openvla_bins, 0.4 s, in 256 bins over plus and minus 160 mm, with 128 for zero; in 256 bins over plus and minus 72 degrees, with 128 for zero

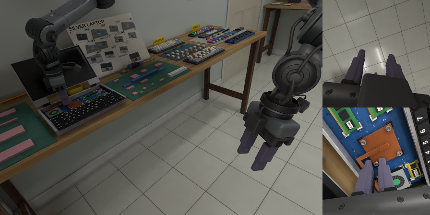R -405 -29 853, 8 83 55, 45 46 -76, 14. L 209 114 466, -17 86 48, -26 -51 82, 43. Base. Camera 446, -8 -83 -55

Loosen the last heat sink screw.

128 134 132 128 128 128 0 128 128 128 128 128 128 117 128 128 128
